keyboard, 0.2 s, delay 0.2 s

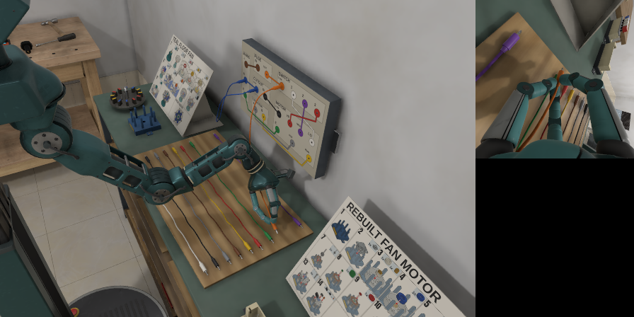R 117 861 763, 23 65 -72, -73 -38 -57, 2, tips 0 -5 152, 15 9 152, -5 3 153. Base. Camera 1766, 1 63 77, 100 -2 0

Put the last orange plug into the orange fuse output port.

> a10 r16 w2 q1 l1 x2
